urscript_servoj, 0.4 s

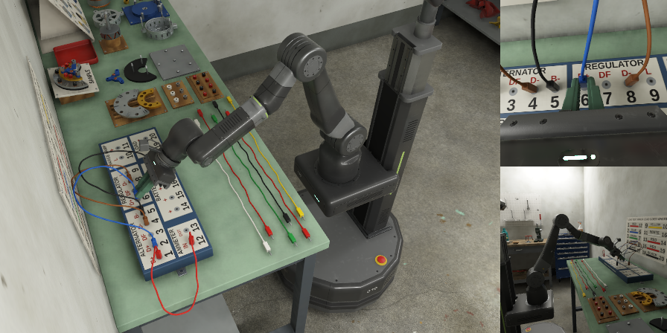R joints -9 35 76 -16 24 21, 754 16 73, 72 -1 -69, 0 -100 0, 11. Torso joints 275. Base. Camera 826 958 1146, -27 -62 -74, -91 42 -1
servoj([-0.1492, 0.6063, 1.3286, -0.2775, 0.4217, 0.3595])
rq_move(230)
set_torso([0.275])
set_base([0.000, 0.000, 0.0000])

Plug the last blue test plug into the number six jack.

servoj([-0.1485, 0.6279, 1.3288, -0.2786, 0.4137, 0.3620])
rq_move(255)
set_base([0.000, 0.000, 0.0001])
